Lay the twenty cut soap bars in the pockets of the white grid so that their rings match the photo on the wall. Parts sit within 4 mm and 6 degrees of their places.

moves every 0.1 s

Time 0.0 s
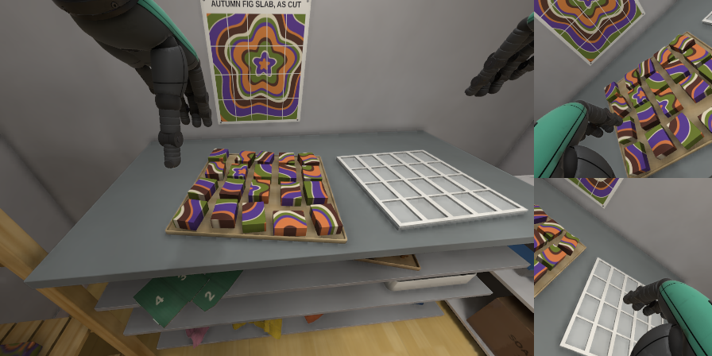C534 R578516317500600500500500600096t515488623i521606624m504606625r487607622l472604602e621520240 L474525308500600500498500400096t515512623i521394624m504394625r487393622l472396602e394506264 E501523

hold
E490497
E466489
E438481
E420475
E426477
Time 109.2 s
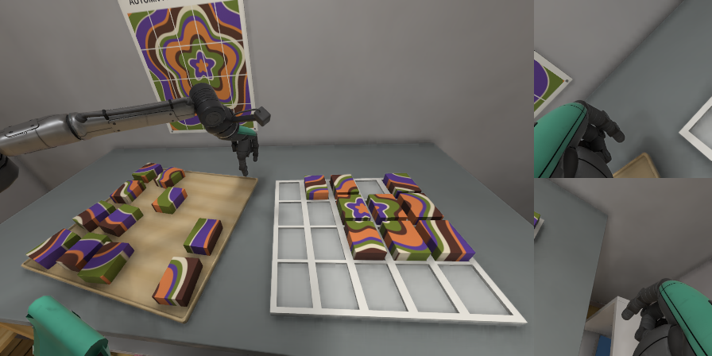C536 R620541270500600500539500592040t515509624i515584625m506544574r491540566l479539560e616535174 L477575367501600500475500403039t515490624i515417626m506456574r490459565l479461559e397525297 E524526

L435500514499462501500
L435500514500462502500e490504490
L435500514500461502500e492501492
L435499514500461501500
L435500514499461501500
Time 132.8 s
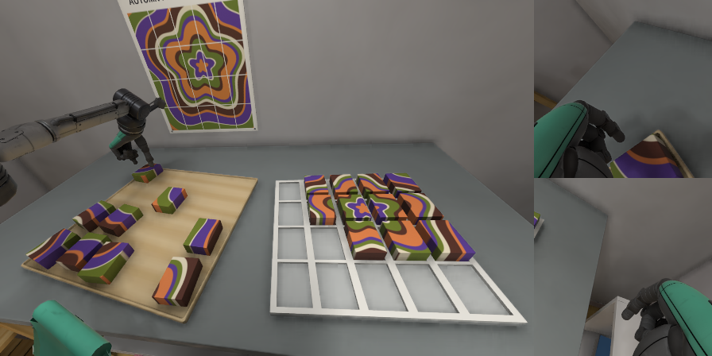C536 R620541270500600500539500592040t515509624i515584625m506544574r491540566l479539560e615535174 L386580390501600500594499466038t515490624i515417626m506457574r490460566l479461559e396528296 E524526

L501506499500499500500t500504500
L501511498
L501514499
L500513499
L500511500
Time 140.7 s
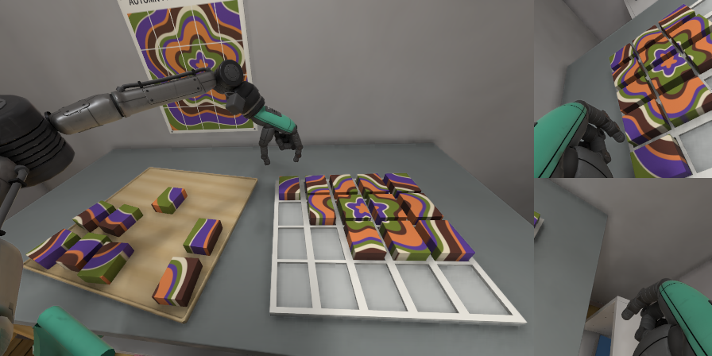C536 R620541270500600500539500592040t515509624i515584625m506544574r491540566l479539560e615535174 L501566358500600500401500488039t515490624i515417625m506456573r490459563l478461557e412523306 E524526

L465490510500472500500r500500502l500500502e469495480
L469503508500474500500m500500501r500500502
L478512506500481501500l501500501
L487514504500488501500
L494510502500494500500r500501501
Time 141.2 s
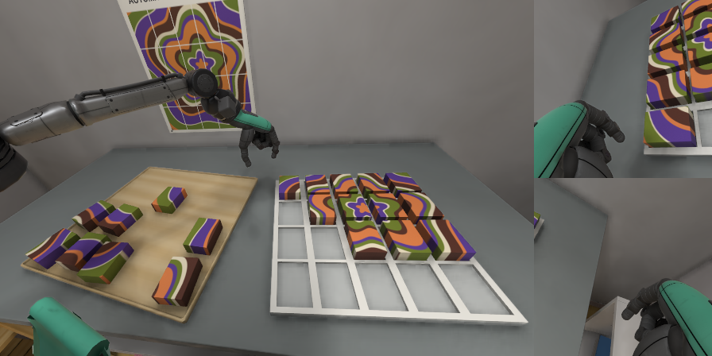C536 R620540270500600500539500592040t515509624i515584625m506544574r491540566l479539560e615535174 L489568361500600500411500455039t515490624i515417625m506456574r490459565l479461559e401523299 E524526

L498504501500498500500
hold
hold
B499499500
B494496504
B484490511
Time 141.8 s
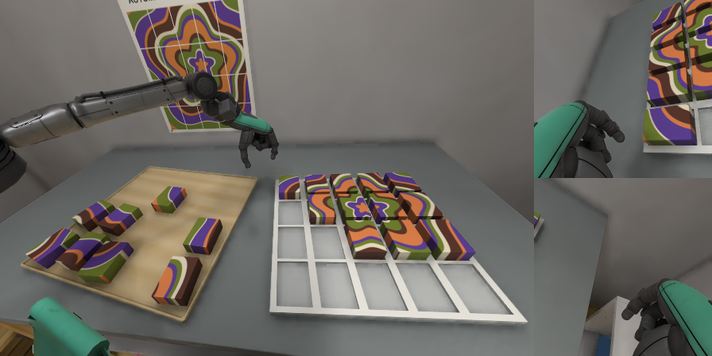C536 R620540270500600500539500592040t515509624i515584625m506544574r491540566l479539560e616534174 L489569361500600500411500454039t515490624i515417625m506456574r490460566l479461559e400523298 E524526

B472483519
B462476524
L500496494 B456472528
B455471530
B458472529
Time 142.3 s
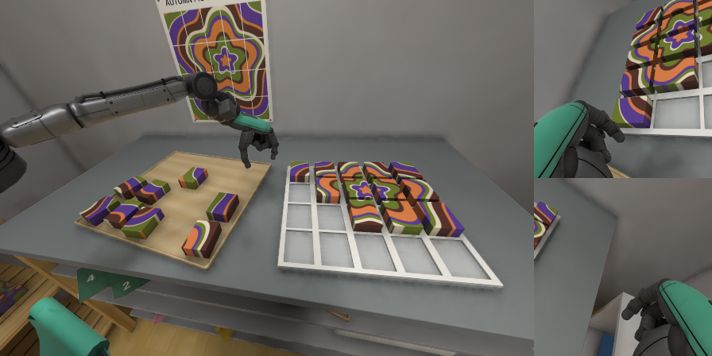C536 R620540270500600500539500592040t515509624i515584625m506544574r491540566l479539560e616535175 L489568361500600500411500454039t515490624i515417625m506456574r490460566l479461559e400524299 E524526

B464476524
B472482518
B483490511
hold
hold
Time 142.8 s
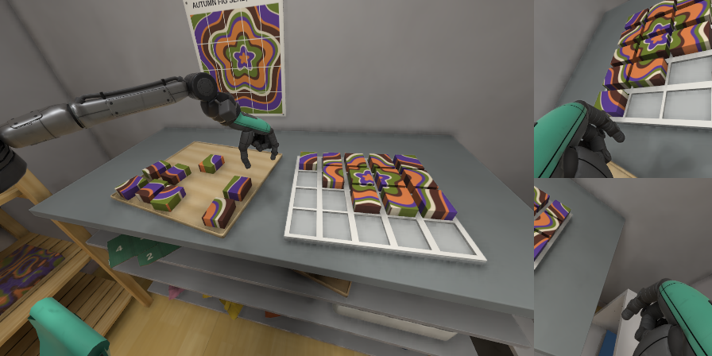C535 R620540270500600501540499592040t515509624i515584625m506544574r491540566l479539560e615535175 L489568361500600501411500454039t515490624i515417625m506456574r490460566l479461559e400524300 E524526

hold
hold
hold
hold
hold
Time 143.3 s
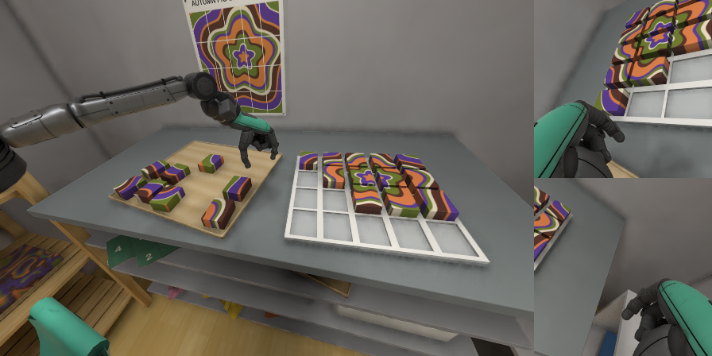C536 R620540270500600500539500592040t515509624i515584625m506544574r491540566l479539560e615535175 L488568361500600500411500454039t515490624i515417625m506456574r490460566l479461559e400524299 E524526

hold
hold
hold
E499499
E491492
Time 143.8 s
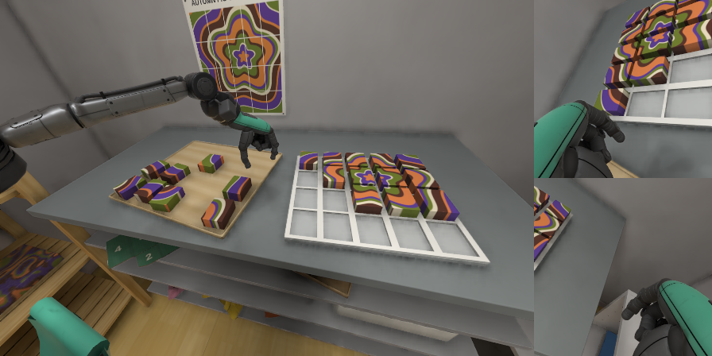C536 R620540270500600500539500592040t515509624i515584625m506544574r491540566l479539560e616535174 L488568361500600500411500454039t515490624i515417625m506456574r490460566l479461559e400523299 E524526

E479482
E473477
E478482
hold
hold
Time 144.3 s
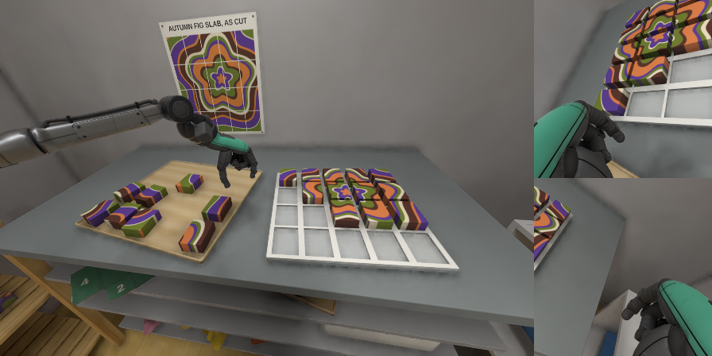C531 R615542282500600500530500595040t515509624i515584625m506544574r491540566l479539560e620536185 L475570359500600500416500446039t515490624i515417625m506456574r490460566l479461559e394525288 E518521

hold
hold
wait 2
L494500501500495500500
L488501503500490500500
L480501504500484500500
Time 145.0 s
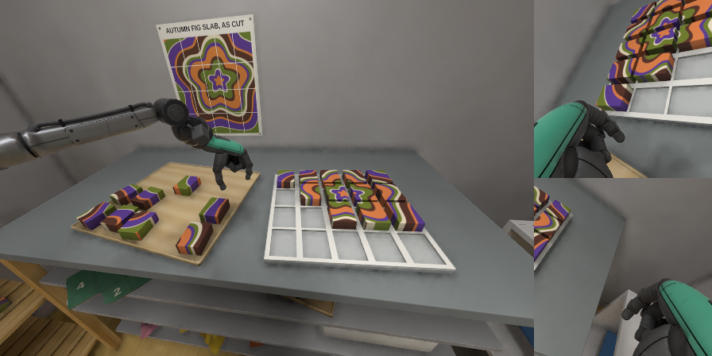C531 R615542282500600500530500595040t515509624i515584625m506544574r491540566l479539560e620537186 L472571359500600500420500440039t515490624i515417625m506456574r490460566l479461559e392526287 E518521

L475501504500480500500
L468502506500474500500
L462502507500469500500
L456502508500465500500
L453502509500462501500
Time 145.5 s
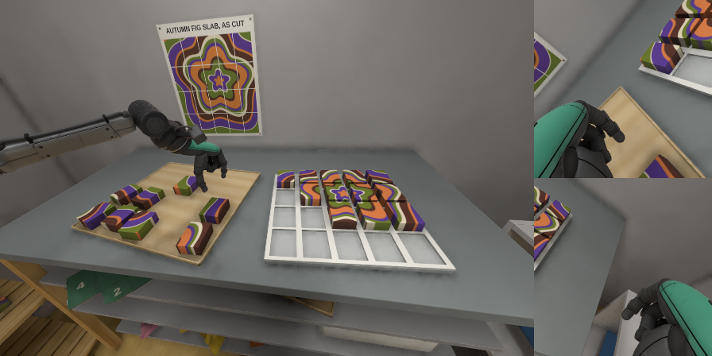C531 R615542282500600500530500595040t515509624i515584625m506544574r491540566l479539560e620537186 L458571362501600500451500413039t515490624i515417625m506456574r490460566l479461559e385529279 E518521

L451503510500460501500e493502489
L450503510500459501500
L450502510500460501500
L450502509500460501500
L450503510500459501500
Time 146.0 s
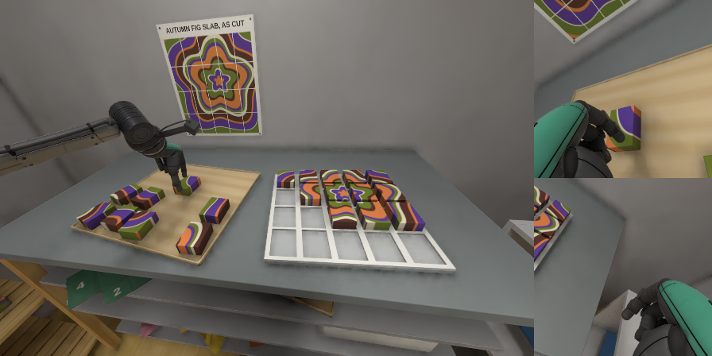C531 R615542282500600500530500595040t515509624i515584625m506544574r491540566l479539560e620537186 L430573368500600500524500403039t515490624i515417625m506456574r490460566l479461559e382531276 E518521

L450503510500459501500
L450504510499460501500
L452506509499461501500e510492511
L456510508499464501500e511491512
L462512507500469501500
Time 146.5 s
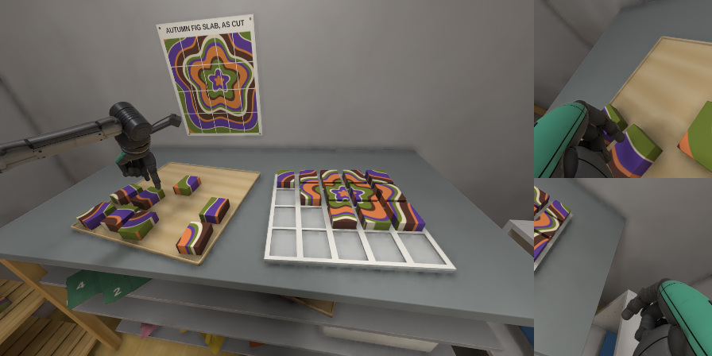C531 R615542282500600500530500595040t515509624i515584625m506544574r491540566l479539560e620537186 L405576372500600500580500440039t515490624i515417625m506456574r490460566l479461559e386528280 E518521

L472516505500478501500
L482516503500486501500
L491511501500493500500
L497504501500497500500
hold
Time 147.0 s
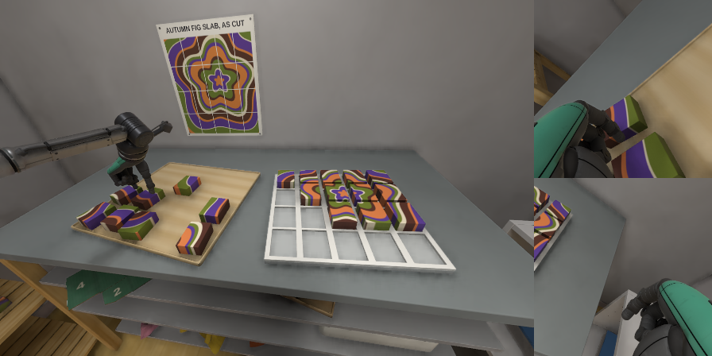C531 R615542282500600500530500595040t515509624i515584625m506544574r491540566l479539560e620537186 L397582374500600500592500461039t515490624i515417625m506456574r490460566l479461559e388529283 E518521

L501499500
Lt501502500i500497500
L501506500t501503500i500496500
L502511501t500503500
L501514501
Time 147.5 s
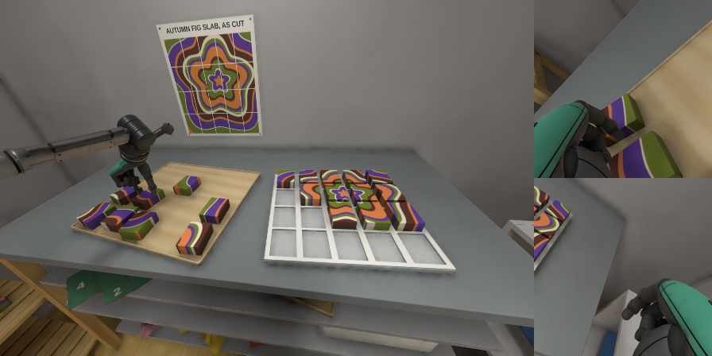C531 R615542282500600500530500595040t515509624i515584625m506544574r491540566l479539560e620537186 L397584374500600500592500461043t515493624i515414625m506456574r490460566l479461559e389529284 E518521

L500513501
L500511500
L500508500
hold
hold
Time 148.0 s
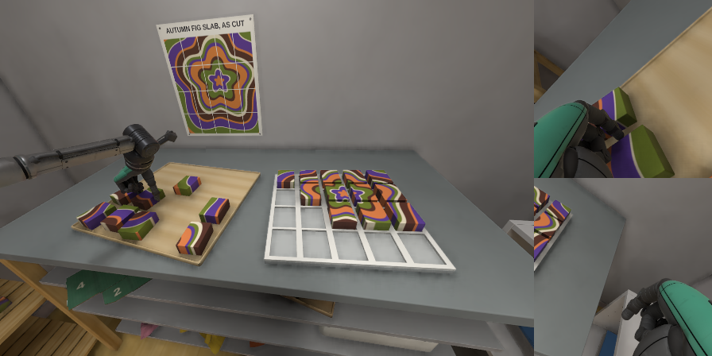C531 R615542282500600500530500595040t515509624i515584625m506544574r491540566l479539560e620537186 L397589375500600500592500461044t515493624i515413625m506456574r490460566l479461559e389530285 E518521

hold
Lt500495500i500505500
L500500499
Lt500495500i500505500
Lt500496500i500505500
Lt500497500i500505500
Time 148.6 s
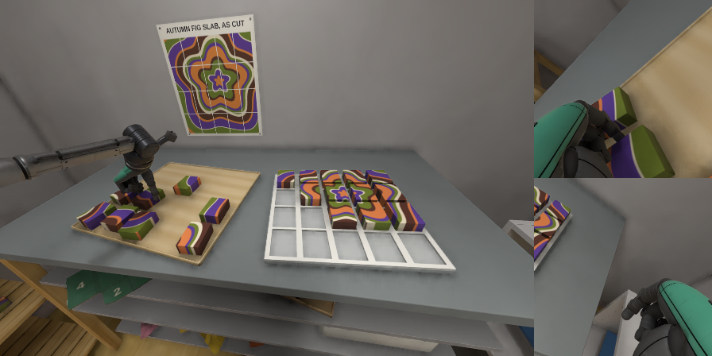C531 R615542282500600500530500595040t515509624i515584625m506544574r491540566l479539560e620537186 L397589375500600500592500461035t515488624i515419626m506456574r490460566l479461559e389530285 E518521

Lt500501500i499500500
Lt500496500i500504500m500500499r500500499
Lt501490499i501510499m500500497r500500497l500500498
Lt501485498i502515498
Lm500500497r500500497l501500497
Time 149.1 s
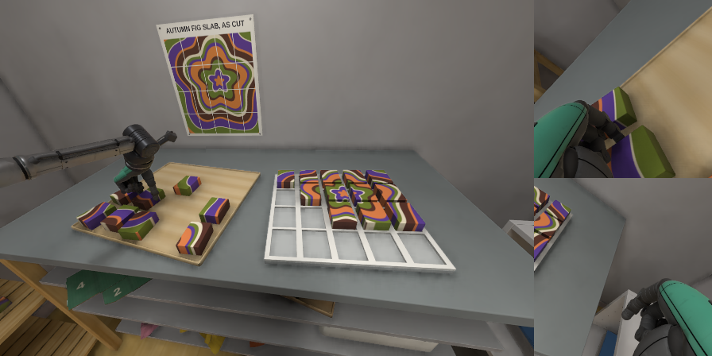C531 R615542282500600500530500595040t515509624i515584625m506544574r491540566l479539560e620537186 L397589374500600500592500461033t515487624i515421625m506456572r490460564l478461557e389530285 E518521

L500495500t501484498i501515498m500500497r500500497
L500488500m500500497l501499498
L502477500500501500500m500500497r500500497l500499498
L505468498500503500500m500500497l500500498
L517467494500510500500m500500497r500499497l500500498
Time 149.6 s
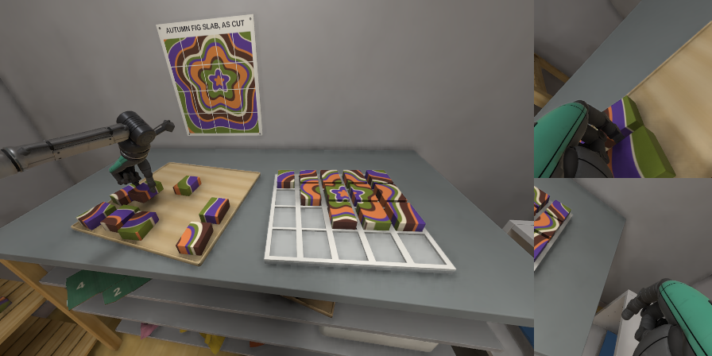C531 R615542282500600500530500595040t515509624i515584625m506544574r491540566l479539560e620537186 L399579374500600500591500458033t515487624i515421625m506456567r490460560l479460554e389529284 E518521

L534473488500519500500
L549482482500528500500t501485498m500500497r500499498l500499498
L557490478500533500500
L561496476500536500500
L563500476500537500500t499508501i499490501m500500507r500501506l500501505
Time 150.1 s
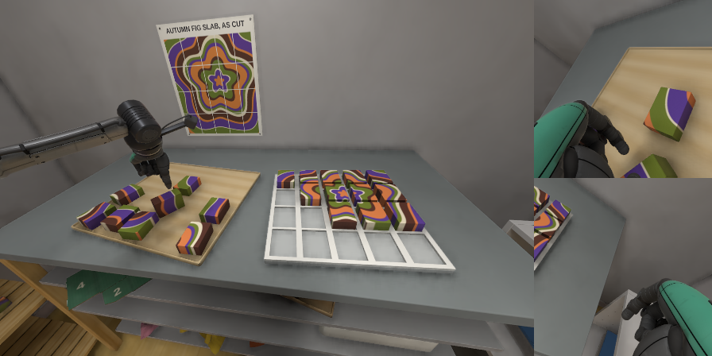C531 R615542282500600500530500595040t515509624i515584625m506544574r491540566l479539560e620537186 L425573364499600501558501418012t516473622i516435624m506456564r490459558l478459552e384530278 E518521

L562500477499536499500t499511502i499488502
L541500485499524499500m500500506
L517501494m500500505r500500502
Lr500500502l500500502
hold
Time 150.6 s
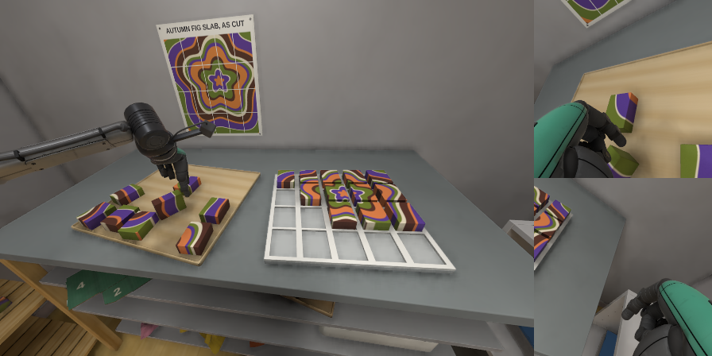C531 R615542282500600500530500595040t515509624i515584625m506544574r491540566l479539560e620536186 L439573359500600500533501406029t515484624i515423626m506457574r490460564l478460558e383531277 E518521

Lr500500502
L500499500500500500500r500499501l501501501
Lt500501500i500497500m500500502
Lt500508501i502489501m499499515
L500500500t500518501i504483501m498484537
Lt500522500i505477499m499452547
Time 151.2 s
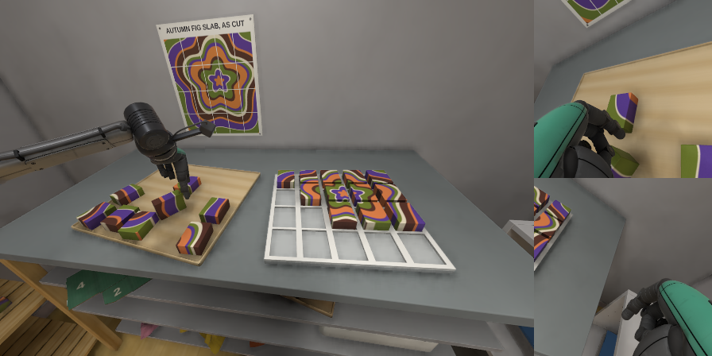C531 R615542282500600500530500595040t515509624i515584625m506544574r491540566l479539560e620537186 L439573359500600500533501406052t515496626i518409627m505450602r490460566l479461559e383531277 E518521

Lt501516499i506485499m501442534
Lt500512498i505492499m502454513
Li503496499m501478500
hold
hold
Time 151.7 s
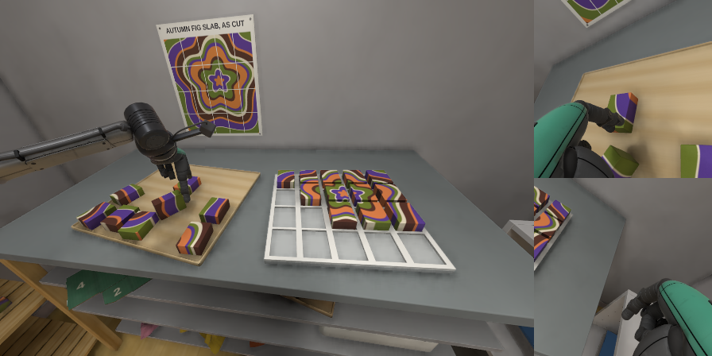C531 R615542282500600500530500595040t515509624i515584625m506544574r491540566l479539560e620537186 L439573359500600500533501406096t515512623i523395624m506394625r490460566l479461559e383531277 E518521

Lm500499500
L499500499501502502500t500493502i500505501m500506501
L498500498502508506500m500506500
L497501497503514511500i500505500
L495502496504518516500t500497501i500501500m501500500
L494503495504521519500t500493501i500502501m500501501r500500499l500500499
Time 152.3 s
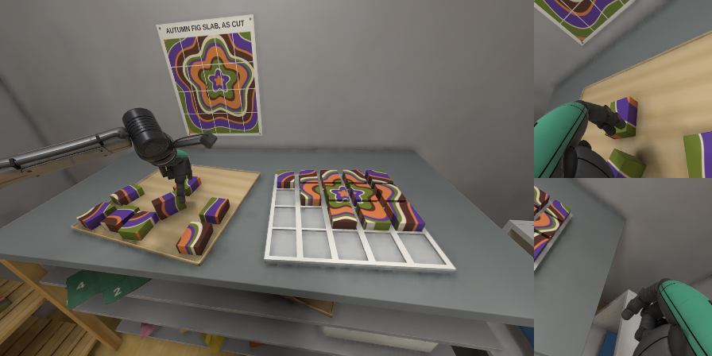C531 R615542282500600500530500595040t515509624i515584625m506544574r491540566l479539560e620537186 L437573359489599504520506402090t515505625i523401625m506400625r490460566l479461559e382532276 E518521

L493504494505524521500t500499500i500501500m500502500r499500500l500499500
L492505494506527522500t500496501i500504501m500505500r500500499l500500499
L492507493506528523500t500493501i500506501m500506500r500500497l500500498
L491508493506528524500t500502499i500499500m500499500r500500501l500500501
L491508493506527524500m500498500
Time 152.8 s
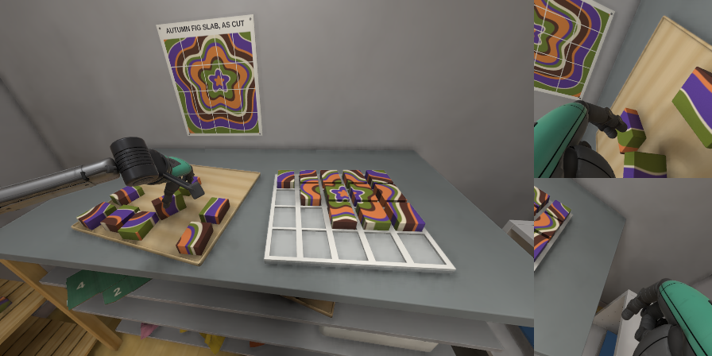C531 R615542282500600500530500595040t515509624i515584625m506544574r491540566l479539560e620537186 L432576357456585529466514407078t515498626i523405627m506405626r490460564l479461558e377539267 E518521

L491507493505526522500r500500502
L491507493505524520500
L492507494504521518500t500501500
L493507496504518515500e495513478
L495505497503513511500e497510484
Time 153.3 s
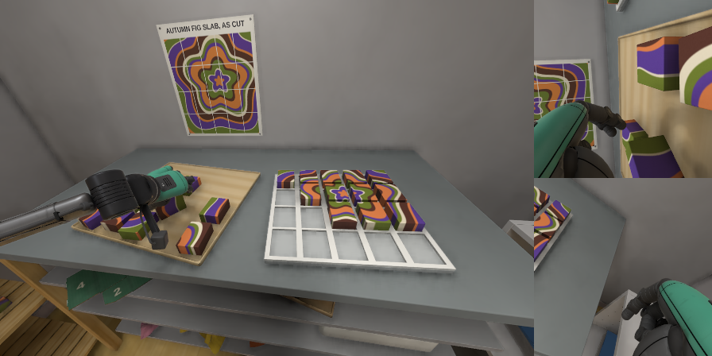C531 R615542282500600500530500595040t515509624i515584625m506544574r491540566l479539560e620537186 L428578355447566553432504427088t515504624i523402626m506402625r490460566l478461560e373545255 E518521

Le498508490
hold
L500500500
L500501500499500500500
hold
